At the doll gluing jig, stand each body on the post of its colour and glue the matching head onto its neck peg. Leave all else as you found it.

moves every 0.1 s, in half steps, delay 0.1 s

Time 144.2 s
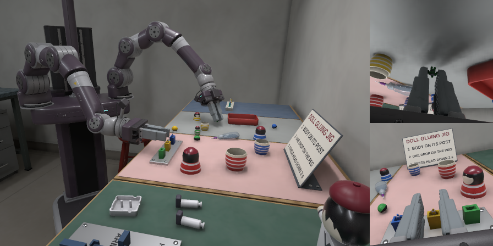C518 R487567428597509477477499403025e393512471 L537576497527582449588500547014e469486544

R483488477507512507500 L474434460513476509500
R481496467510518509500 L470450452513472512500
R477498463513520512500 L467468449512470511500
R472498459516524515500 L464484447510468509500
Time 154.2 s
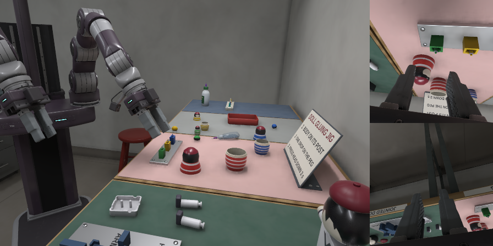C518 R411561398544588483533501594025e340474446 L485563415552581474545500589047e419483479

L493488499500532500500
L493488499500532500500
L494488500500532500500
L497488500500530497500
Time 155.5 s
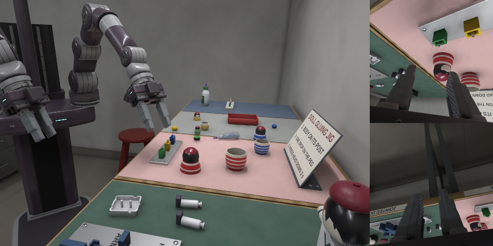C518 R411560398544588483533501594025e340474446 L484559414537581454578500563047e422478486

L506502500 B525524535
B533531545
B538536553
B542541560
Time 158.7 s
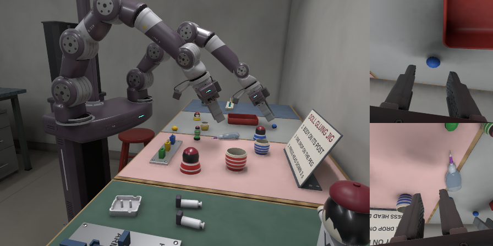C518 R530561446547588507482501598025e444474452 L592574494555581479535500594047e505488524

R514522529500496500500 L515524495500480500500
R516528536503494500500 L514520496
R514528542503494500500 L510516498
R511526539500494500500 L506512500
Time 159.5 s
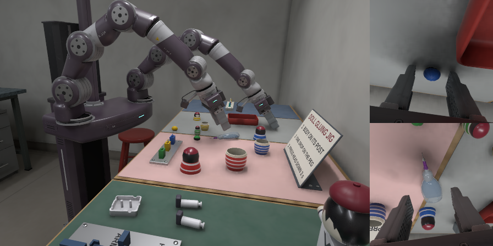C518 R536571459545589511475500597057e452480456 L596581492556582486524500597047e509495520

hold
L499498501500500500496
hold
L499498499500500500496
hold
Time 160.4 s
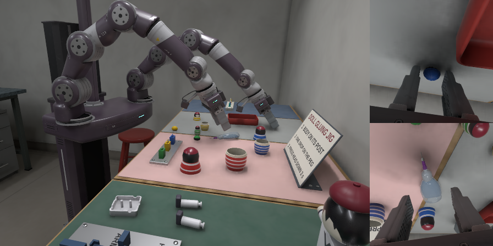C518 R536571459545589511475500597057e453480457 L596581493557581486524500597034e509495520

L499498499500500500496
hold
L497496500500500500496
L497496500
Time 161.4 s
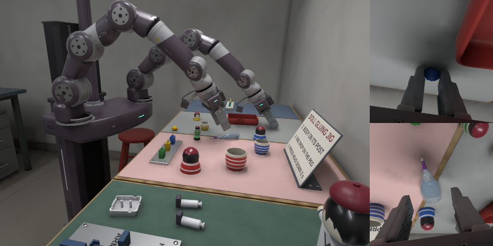C518 R536571459545589511475500597057e453480457 L596581493557581486524500597023e509495520

R521526503
R523524507499500499497
R520522507
R519518506501500499497
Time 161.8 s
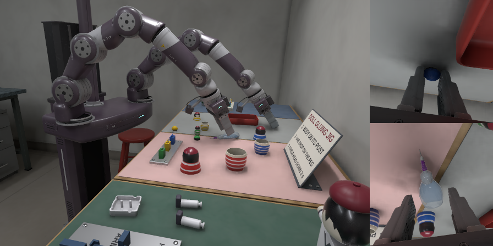C518 R540576460545588512474500597050e458485457 L596581493557581486524500597023e509495520

R514514505
R509510502
R506504503
R501502501
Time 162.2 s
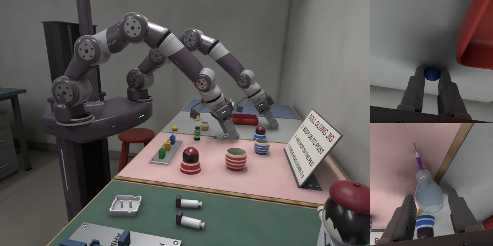C518 R544580461546588512474500597047e461489457 L596581493557581486524500597023e509495520

R500500500
hold
hold
R497498500500500500497
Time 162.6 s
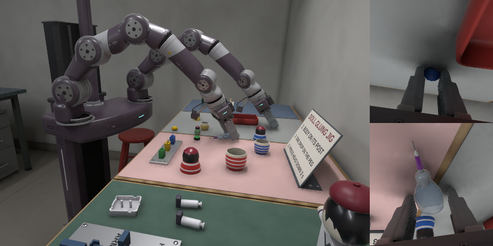C518 R545581461546588512474500597047e462490457 L596581493557581486524500597023e509495520

hold
R497498500500500500497
hold
R499498499500500500497
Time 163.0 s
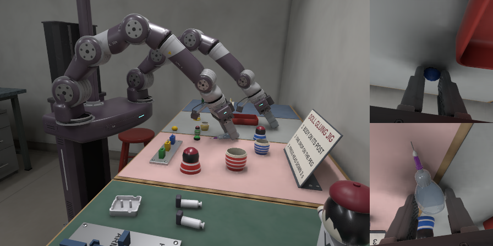C518 R545581461545588512474500597041e462490457 L596581493557581486524500597023e509495520

hold
R499498499499500499497
hold
hold
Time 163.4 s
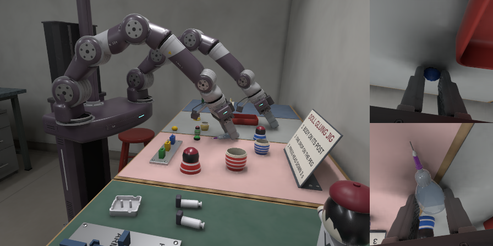C518 R545581461546588512474500597038e462490457 L596581493557581486524500597023e509495520

R497498500500500500496
R497498500500500500509
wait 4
R497488497 L496484499
R497476497500502500500 L493472496500502500500
R495462493500504500500 L482462490500508500500
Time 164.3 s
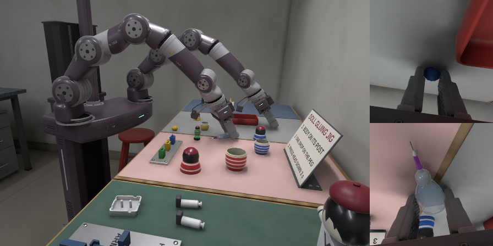C518 R545580461546588512474500597038e462489457 L596580492557581486524500597023e508494520

R496454486500506500500 L469456483500516500500
R496442475501510501500 L455454476500524500500
R497434465501514501500 L443456471501530501500
R496430459500516500500 L436458470501534501500
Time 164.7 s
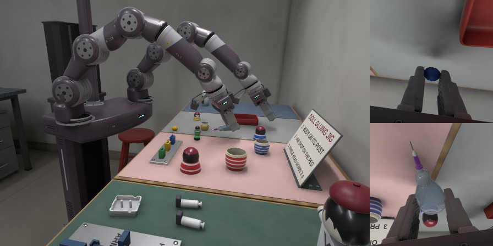C518 R544570458546588510479500598038e458484456 L590571489555581480535500594023e503487522

R496430456499516501500 L435458471501536501500
R496438462499514501500 L433456473500536500500
R497448468500512500500 L432458474500536503500
R497462476500510500500 L433458475500536503500
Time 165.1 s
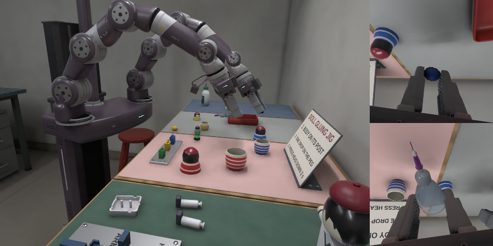C518 R544556449546589504491500600038e453479454 L576562483548581467558499582023e494478524

R498474485499508501500 L434460478500536503500
R498484490 L441464482500532500500
L450470487500526500500
L463476491500520503500
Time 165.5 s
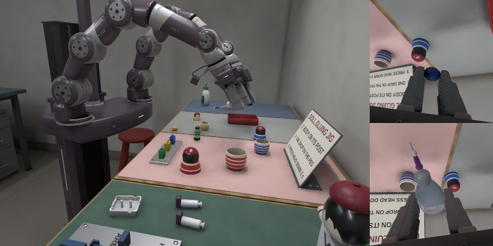C518 R544550445546589501497500600038e452478453 L563554478538582456577499564023e485472527

L473484494500514503500
R499500501 L486490498
L494496500500502500500
L497498500
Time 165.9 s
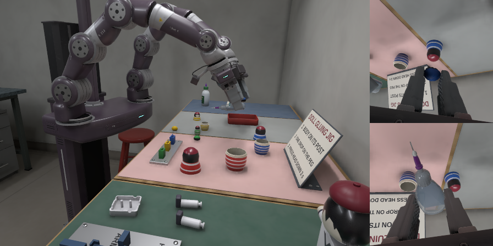C518 R544550445546589501497500600038e452478453 L557550477532582452583500556023e482470529

hold
B499500500
B494496500
B483490500
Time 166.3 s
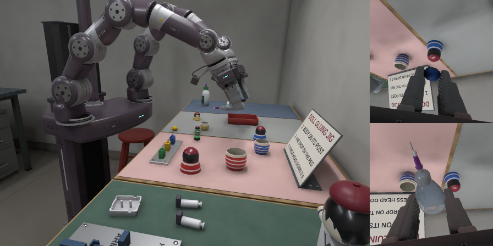C518 R544550445545589501497500600038e452478453 L557550477532582452583500556023e482470529

R493496499501500499500 B472483501
B462477501
B454473501
B450470501
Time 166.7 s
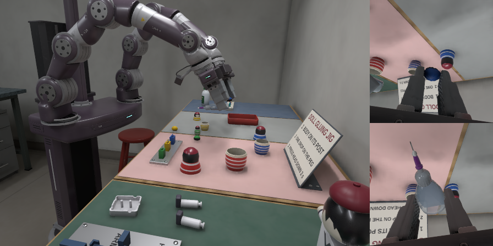C518 R528550445546589502496500600038e438478453 L541550476532582452583500556023e468470528

B449469501
B450470501
B454473501
B462477501
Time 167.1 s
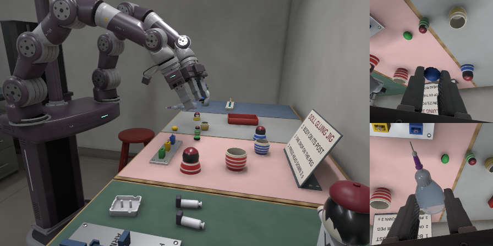C518 R502550444546589502496500600038e413478452 L515550476532582453583500556023e442470527

B471483501
R503500500 B482490500
hold
hold
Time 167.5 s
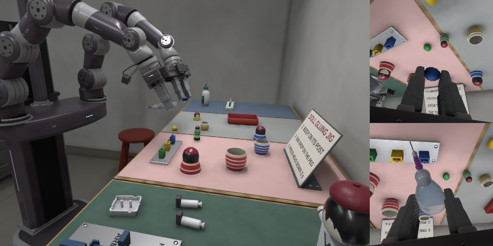C518 R488549443546589502496500600038e398478451 L501550475532582453583500556023e427471526

hold
hold
hold
hold
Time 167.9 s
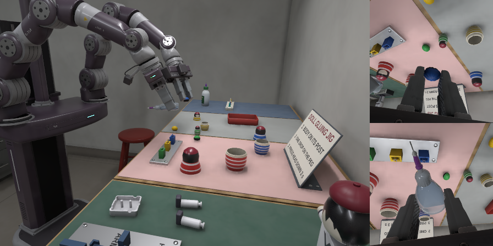C518 R490550443546589502496500600038e398478451 L503550475532582453583500556023e427471526

hold
hold
hold
hold
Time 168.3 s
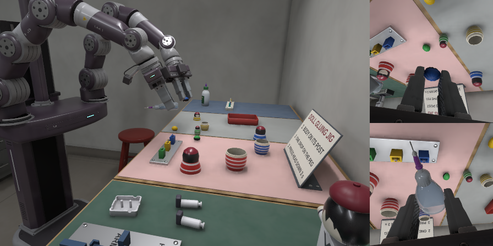C518 R490550443546589502496500600038e398478451 L503550475532582453583500556023e427470527

R503498500500500494500 L503502494500506500500
R511502499499500489500 L509510487500512500500
R517504499502500483500 L516518479500518500500
R523504499502500477500 L521520473499522499500
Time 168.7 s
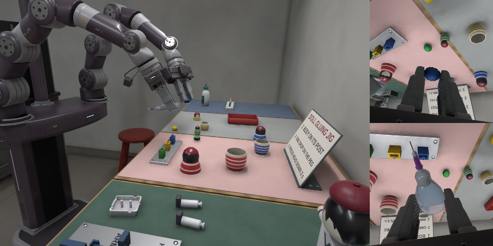C518 R492551444551586502496500600038e397478451 L504552473529582451586500551023e429472526

R527504500501500474500 L520520472499522499500
R528504501501500472500 L518520473500522497500
R530504500501500469500 L513516479500516497500
R531502498500502467500 L509510487500510500500
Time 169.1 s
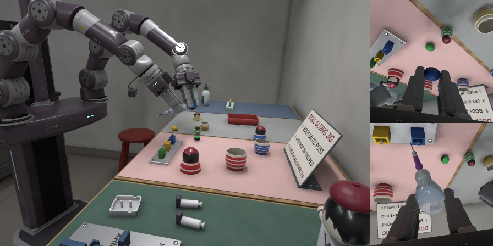C518 R498552444567575503496500600038e397479451 L509557467521582447593500536023e438478522

R530504497500502467500 L504504493500506500500
R528504498501502469500
R523504499501500472500
R518502500502500477500
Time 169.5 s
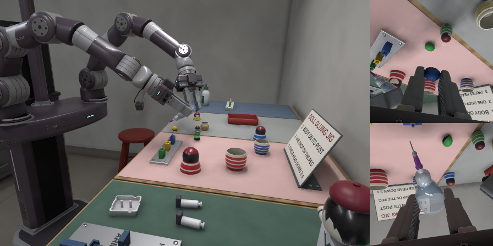C518 R505554443582557502497500600038e396489451 L510558466519582446595500532023e441481521

R514500502502500483500 L497498500
R509500502501500487500
R504498501
hold
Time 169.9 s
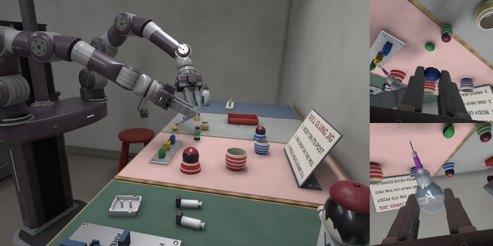C518 R508555443588547502497500600038e393503451 L510558466519582446595500532023e441481521

hold
R497502500 L488504505500490500500
R497506500 L478510510500478500500
R496508502 L471512514500470500500
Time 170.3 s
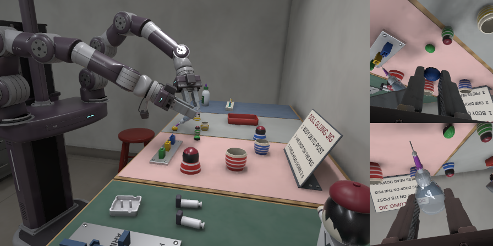C518 R509555443588547502497500600038e393504451 L508559467522582447593500538023e440480521

R496508502 L466516517500464500500
R497506500 L463518518500462500500
R497506500 L464518519500462500500
L468516517501468501500
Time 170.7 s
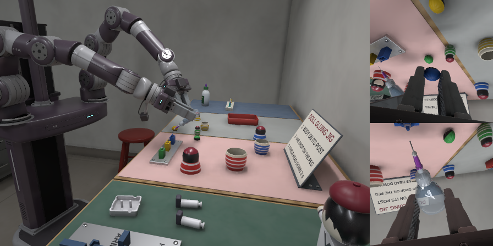C518 R508557443588547503497500600038e393506451 L501563470535582454579500561023e431475522

L475512513500476500500
L485506508500486500500
hold
L497500500
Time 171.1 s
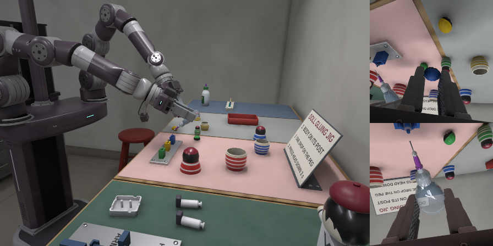C518 R508558443588547503497500600038e393507451 L497565473542582461568500573023e427473522

hold
hold
R499498499
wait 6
R499498501499500499508
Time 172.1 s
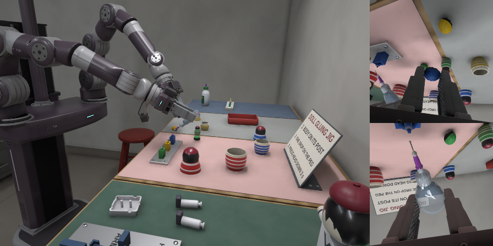C518 R509558443588547503497500600038e393507451 L497565473542582461569500573023e427473522

hold
hold
hold
hold
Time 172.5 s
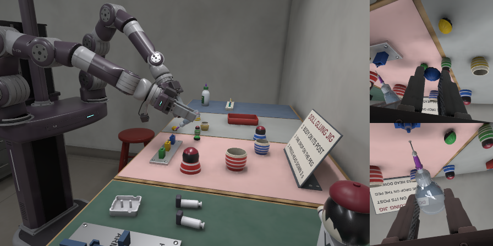C518 R509558443588547502497500600038e393508451 L497565473542582461569500573023e427473522

hold
hold
R499498499
hold
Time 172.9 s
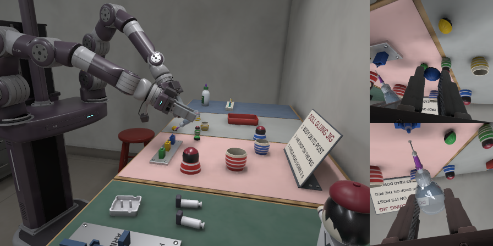C518 R509558443588547502497500600038e393508451 L497565473542582461569500573023e427473522

hold
hold
R497498500500500500509
hold
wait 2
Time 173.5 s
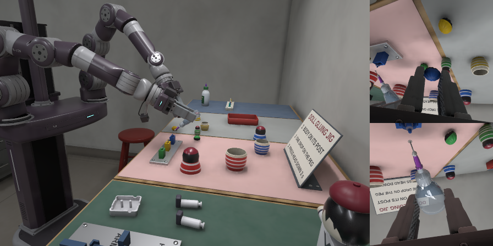C518 R509558443588547502497500600038e393508451 L497565473542582461569500573023e427473522

hold
R499498501500500500508
hold
hold
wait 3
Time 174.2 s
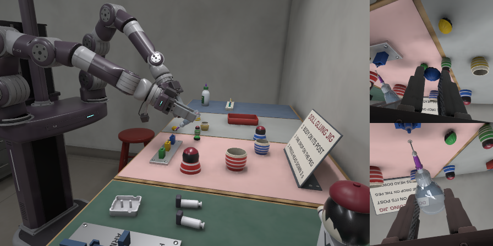C518 R509558443588547502497500600038e393507451 L497565473542582461569500573023e427473522

hold
hold
hold
hold
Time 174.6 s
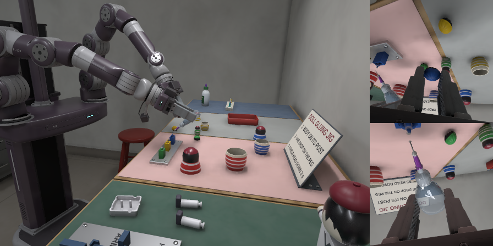C518 R509558443588547502497500600038e393507451 L497565473542582461569500573023e427473522

hold
R497498500500500500509
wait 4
R501486499
R504474496501500501500
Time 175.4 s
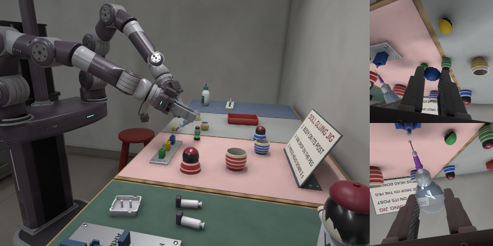C518 R509558443588547502497500600038e393507451 L497565473542582461569500573023e427473522

R498468485500502506500
R486466471501506511500 L499498499
R468474452501512520500 L497498489503502505500
R454486437501514525500 L492500479508504509500
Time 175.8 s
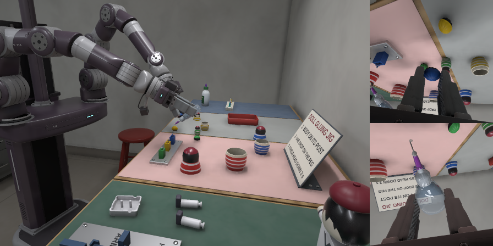C518 R508552439586551501499500600038e394497450 L497565473542582461569500573023e427473521

R445496432502516528500 L491502468511504512500
R441500434503516530500 L489500455514502515500
R440502435503516530500 L484498437513498512500
R438504434503518530500 L481498422509492508500
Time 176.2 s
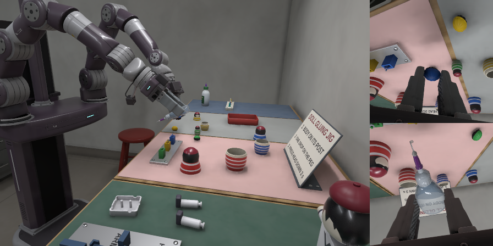C518 R497549426574567493510499599038e395478445 L496566466533588467570501571023e430474516

R438502434505518531500 L481498419497486497500
R443498438506518529500 L485498427488482487500
R450496448504516525500 L488500444483482483500
R457498459504514522500 L489504461485486484500
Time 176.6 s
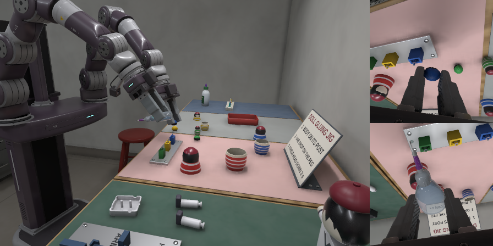C518 R485550412556582488523499597038e392475441 L493566449537588471563499578023e428477506

R469500469504510517500 L490506475489490488500
R479500479501506511500 L493504483493492493500
R490498491500504506500 L497502492496496496500
hold
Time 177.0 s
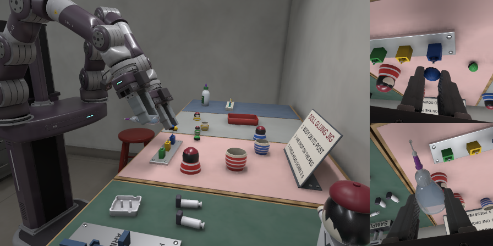C518 R477550405544589486531500595038e392475439 L491567442548582468556500583023e426479503

hold
hold
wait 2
R500498503 L499498504
L499500504
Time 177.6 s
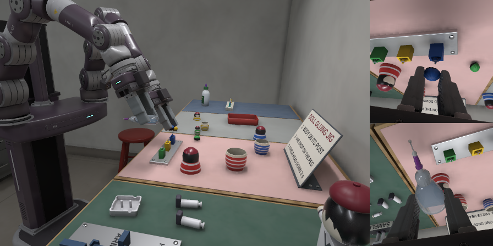C518 R477550404543589486532500595038e392475439 L491568442549581467556500583023e426479503

R499498504
hold
R499498501 L499498501
hold
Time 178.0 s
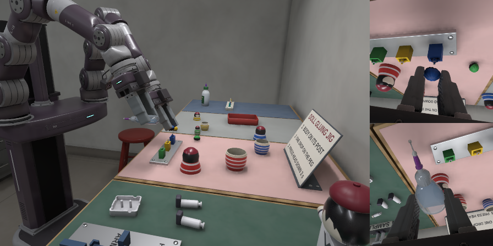C518 R477550405543589486532500595038e392475439 L491568442549581467556500583023e426479503

L501500501
L503504503
L504506501
L501506501
L500506503
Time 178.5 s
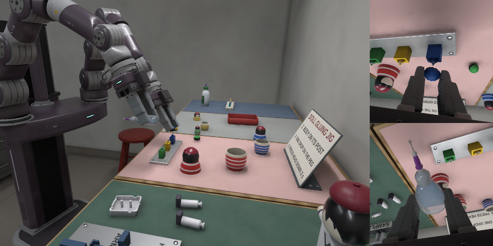C518 R477550404543589486532500595038e392475439 L492569442549581467556500583023e427480502

L499504501
L499504501
L499504501
L499504501
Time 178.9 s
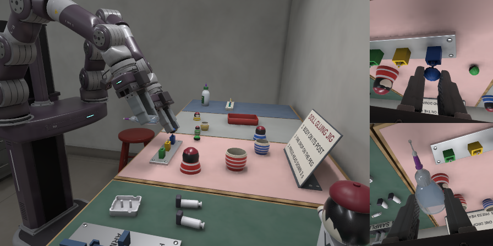C518 R477550404543589486532500595038e392475439 L492570442549581467556500583023e427480502

L499506501
hold
hold
L499504501
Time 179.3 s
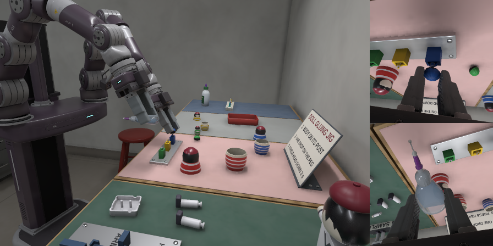C518 R477550405543589486532500595038e392475439 L492570442549581467556500583023e427481502

L501502501
L500500503
L499500504
L496500504
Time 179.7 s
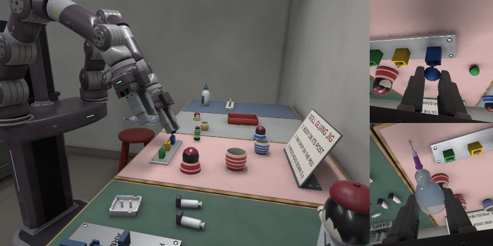C518 R477550404543589486532500595038e392475439 L492570442549581467556500583023e427481502

L493500502
hold
L500500497
L503500497
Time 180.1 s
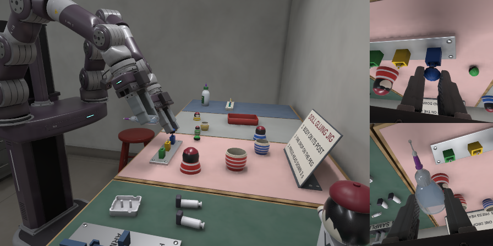C518 R477550405543589486532500595038e392475439 L492570442549581467556500583023e427480502

L504500501
L502498504
L496498507
L495498506
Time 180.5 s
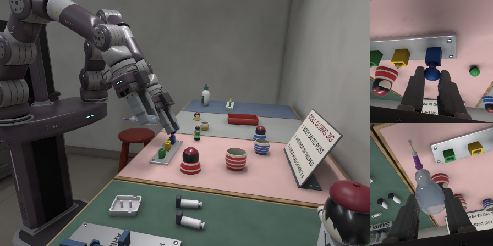C518 R477550404543589486532500595038e392475439 L493571442548581467556500583023e428481502

L490498502
L494498497
L498500493
L500500497
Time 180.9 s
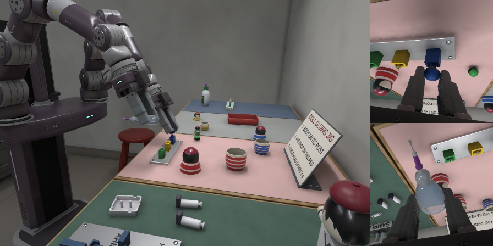C518 R477550405543589486532500595038e392475439 L492571442549581467556500583023e427480502

L502500504
hold
L500498503
hold
